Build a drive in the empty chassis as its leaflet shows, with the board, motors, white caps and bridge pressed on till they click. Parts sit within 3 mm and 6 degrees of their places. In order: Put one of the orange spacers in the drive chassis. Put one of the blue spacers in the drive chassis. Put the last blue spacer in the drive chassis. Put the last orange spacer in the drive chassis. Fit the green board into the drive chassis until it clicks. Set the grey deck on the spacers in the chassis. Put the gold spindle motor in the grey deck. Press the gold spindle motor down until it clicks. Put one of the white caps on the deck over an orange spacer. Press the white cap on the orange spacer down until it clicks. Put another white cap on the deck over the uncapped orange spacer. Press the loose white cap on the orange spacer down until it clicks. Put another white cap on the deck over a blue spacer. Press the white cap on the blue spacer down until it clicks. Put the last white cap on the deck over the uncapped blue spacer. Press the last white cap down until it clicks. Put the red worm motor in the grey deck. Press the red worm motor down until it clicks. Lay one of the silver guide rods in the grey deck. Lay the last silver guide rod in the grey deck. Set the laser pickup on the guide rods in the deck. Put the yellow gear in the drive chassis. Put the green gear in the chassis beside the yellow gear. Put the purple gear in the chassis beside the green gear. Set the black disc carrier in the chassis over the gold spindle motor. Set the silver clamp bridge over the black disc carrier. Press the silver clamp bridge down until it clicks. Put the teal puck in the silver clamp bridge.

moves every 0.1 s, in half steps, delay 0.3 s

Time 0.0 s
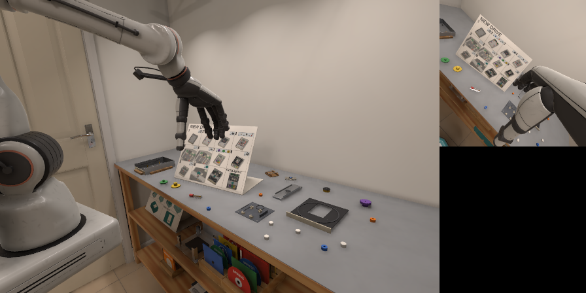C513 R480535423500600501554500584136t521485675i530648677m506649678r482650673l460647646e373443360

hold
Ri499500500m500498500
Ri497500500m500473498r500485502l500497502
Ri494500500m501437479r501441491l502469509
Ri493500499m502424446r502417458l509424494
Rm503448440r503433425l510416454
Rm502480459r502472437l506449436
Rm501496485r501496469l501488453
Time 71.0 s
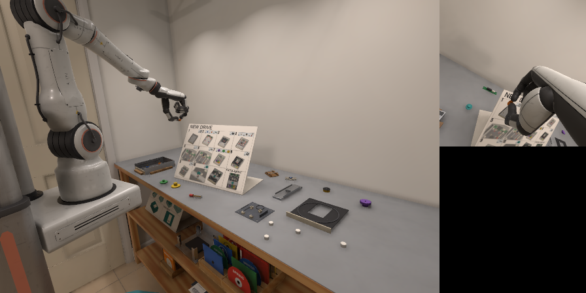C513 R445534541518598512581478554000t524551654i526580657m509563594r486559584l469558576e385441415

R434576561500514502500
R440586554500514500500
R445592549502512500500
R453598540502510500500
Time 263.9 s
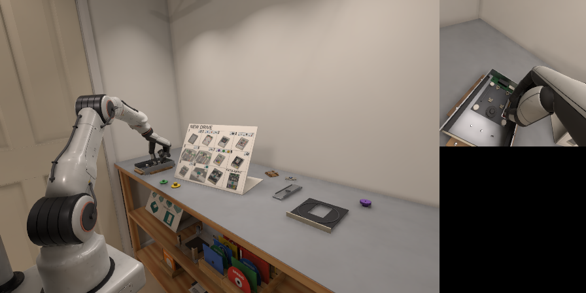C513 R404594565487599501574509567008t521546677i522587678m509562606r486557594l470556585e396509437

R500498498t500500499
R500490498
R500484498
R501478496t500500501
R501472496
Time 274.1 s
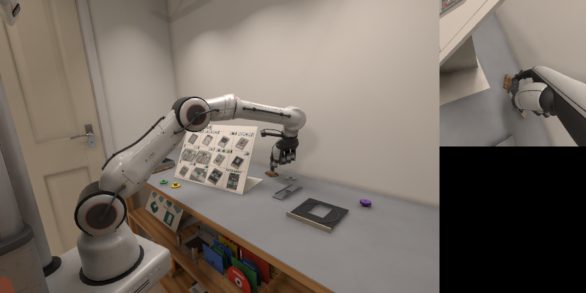C513 R563595493499600494504506600000t547611634i541656672m508557591r486554584l469553577e477514418

R498512500
R500510498
R499508498
R497506497
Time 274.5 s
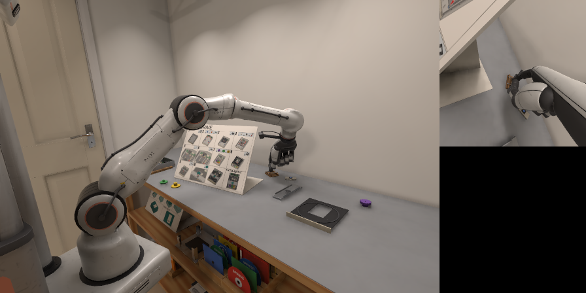C513 R562597493499600493504507600000t547611634i541656672m508557591r486554584l469553577e476514418

R495500497
R491498494
R485498492
R480498489
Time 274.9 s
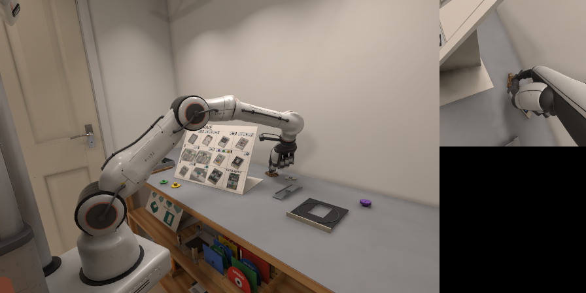C513 R562599493499600494504506600000t547611634i541656672m508557591r486554584l469553577e476514418

R475496486i500499500
R473498483
R475498484
R478498487500500500500
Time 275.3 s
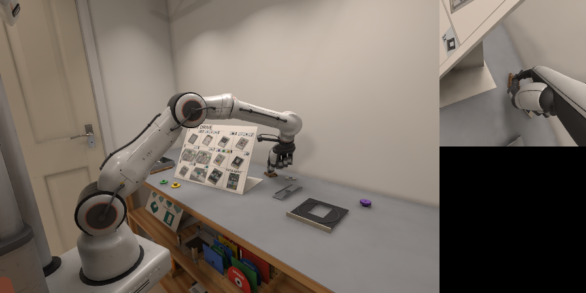C513 R560599492499600494504506600000t547611634i541657672m508557591r486554584l469553577e474511417

R482498490
R486496490
R489498493
hold
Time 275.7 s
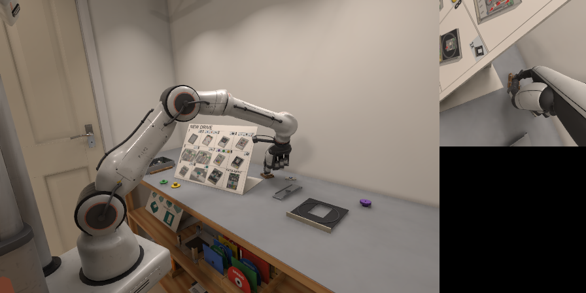C513 R554600488499600494504506600000t547611634i541656672m508557591r486554584l469553577e470506414

hold
hold
R500496500
R502494500
